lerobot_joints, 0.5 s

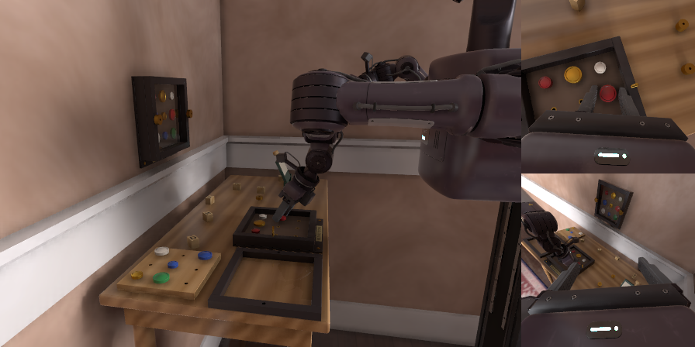R joints 120 137 -73 135 -63 40 -116, 334 -381 350, 80 48 -36, 59 -74 31, 110. L joints 92 -2 -105 93 -65 -30 -19, 470 -134 32, 49 -19 -85, -37 -93 0, 39. Torso joints 607. Base. Camera 368 771 383, 17 -95 -25, -98 -17 0
{"right_j1.pos": 120.2, "right_j2.pos": 137.0, "right_j3.pos": -72.6, "right_j4.pos": 135.4, "right_j5.pos": -62.8, "right_j6.pos": 40.5, "right_j7.pos": -115.7, "right_grip.pos": 100, "left_j1.pos": 91.6, "left_j2.pos": -1.7, "left_j3.pos": -105.0, "left_j4.pos": 93.4, "left_j5.pos": -64.8, "left_j6.pos": -29.7, "left_j7.pos": -19.1, "left_grip.pos": 36, "t1.pos": 607.1, "forward.pos": 0.0, "left.pos": 0.0, "turn_left.pos": 0.0}

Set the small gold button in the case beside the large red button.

{"right_j1.pos": 120.2, "right_j2.pos": 137.1, "right_j3.pos": -72.6, "right_j4.pos": 135.5, "right_j5.pos": -62.8, "right_j6.pos": 40.5, "right_j7.pos": -115.7, "right_grip.pos": 100, "left_j1.pos": 95.0, "left_j2.pos": 0.5, "left_j3.pos": -101.1, "left_j4.pos": 95.8, "left_j5.pos": -69.0, "left_j6.pos": -26.7, "left_j7.pos": -17.9, "left_grip.pos": 36, "t1.pos": 607.2, "forward.pos": 0.0, "left.pos": 0.1, "turn_left.pos": 0.0}
